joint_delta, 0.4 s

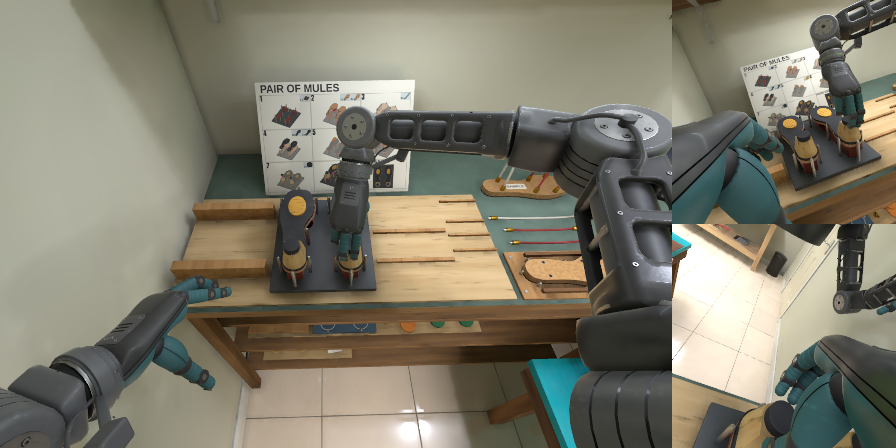R joints 110 68 -119 94 135 -86 -103, 443 -347 1017, -1 3 -100, -51 86 3, 42, tips 15 18 124, 24 75 125, 6 75 125, -10 41 66. L joints 36 7 -28 120 50 -93 20, 437 -52 1107, -14 -39 -91, -70 69 -18, 96, tips 15 12 123, 21 -106 124, 4 -106 125, -13 -107 122. Torso joints 363. Head -46 50. Camera 213 -56 1522, 44 -46 -77, -72 -69 0

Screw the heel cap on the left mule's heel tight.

R486354493452398293115500t500500500i500501500m500500500r500500500 L501500500500500499501500 E501500
